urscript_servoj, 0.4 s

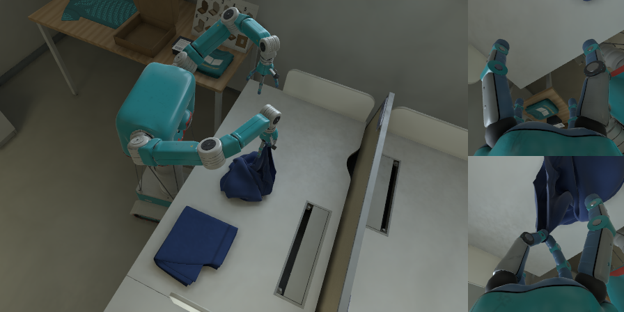R joints 112 30 -83 64 -71 86 78, 551 -32 245, 10 7 -99, -93 35 -7, 0, tips 0 -4 124, 75 0 121, 0 5 121, -81 0 120. L joints 125 68 -93 92 -57 98 -42, 456 255 342, 0 0 -100, 0 -100 0, 126, tips 0 73 123, 73 0 123, 0 -73 123, -73 0 123. Torso joints 335. Base. Camera 522 -889 1392, -8 54 -84, 97 24 7
servoj([1.9615, 0.5159, -1.4489, 1.1156, -1.2441, 1.5067, 1.3593]) # right
rq_move(255) # right
set_thumb([0.000, -0.004, 0.124]) # right
set_index([0.075, 0.000, 0.121]) # right
set_middle([0.000, 0.005, 0.121]) # right
set_ring([-0.081, 0.000, 0.120]) # right
servoj([2.1892, 1.1896, -1.6295, 1.6007, -0.9905, 1.7031, -0.7312]) # left
rq_move(0) # left
set_thumb([0.000, 0.073, 0.123]) # left
set_index([0.073, 0.000, 0.123]) # left
set_middle([0.000, -0.073, 0.123]) # left
set_ring([-0.073, 0.000, 0.123]) # left
set_torso([0.335])
set_base([0.000, 0.000, 0.0000])

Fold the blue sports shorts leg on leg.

servoj([2.0473, 0.5732, -1.4292, 1.1538, -1.2231, 1.5179, 1.5954]) # right
set_thumb([0.000, 0.028, 0.094]) # right
set_middle([0.000, -0.032, 0.082]) # right
set_ring([-0.085, 0.000, 0.117]) # right
set_base([0.000, 0.000, -0.0001])
